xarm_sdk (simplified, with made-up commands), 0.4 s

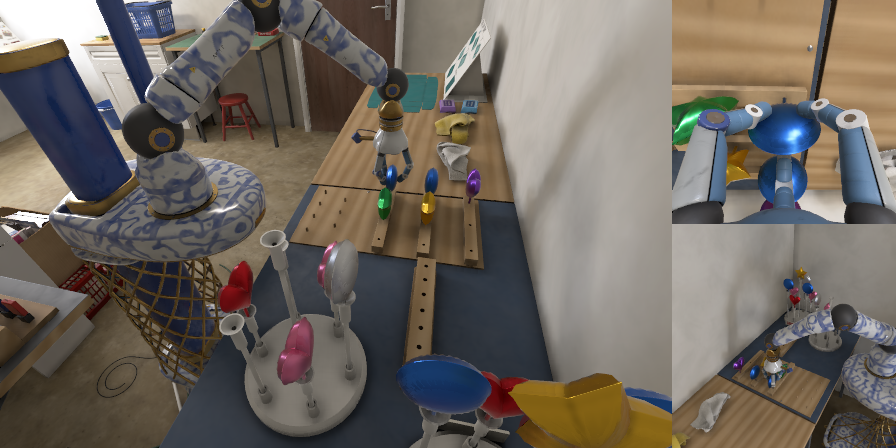R 513 279 84, 0 1 -100, 50 87 1, 35, tips 0 -24 146, 21 12 145, -24 14 146. Base. Camera 601 -533 600, -23 73 -64, 97 24 -7
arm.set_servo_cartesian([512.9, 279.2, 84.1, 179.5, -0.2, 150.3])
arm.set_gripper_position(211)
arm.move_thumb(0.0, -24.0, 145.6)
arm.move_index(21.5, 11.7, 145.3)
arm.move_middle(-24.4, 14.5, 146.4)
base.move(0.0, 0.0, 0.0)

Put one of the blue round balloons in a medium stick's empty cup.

arm.set_servo_cartesian([512.0, 278.3, 101.9, 179.5, -0.2, 150.3])
arm.set_gripper_position(121)
arm.move_thumb(0.0, -21.9, 145.5)
arm.move_index(18.1, 13.2, 145.2)
arm.move_middle(-18.5, 9.3, 144.4)
base.move(0.1, 0.1, 0.0)
